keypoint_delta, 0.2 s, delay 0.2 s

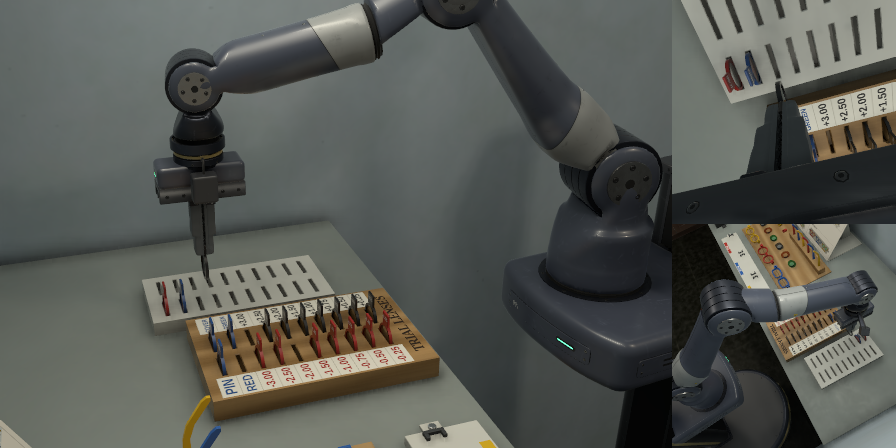R -177 487 1010, -1 100 0, 95 1 32, 2. Camera 609, 0 41 91, 100 0 0

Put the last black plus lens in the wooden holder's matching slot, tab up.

R540494447504500502496500499
